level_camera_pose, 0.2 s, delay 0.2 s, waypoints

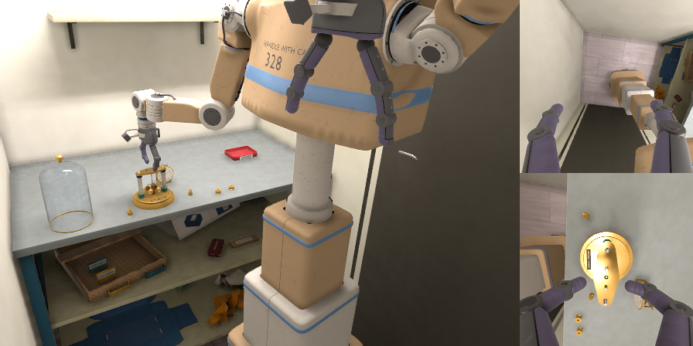R -363 574 1245, 0 100 -1, -60 1 80, 52, tips 0 -36 136, 0 33 132. L 98 138 465, 0 100 0, -64 0 76, 126, tips 0 75 146, 0 -74 147. Base. Camera 1507, 2 43 90, 100 -4 0
R409644561500600499440501580052t500500500i500500500 L524535366500600500436500576126t500500500i500500500 B500500500

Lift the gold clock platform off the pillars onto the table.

R409645561500600500440500580045t500502500i500494498 B500499501
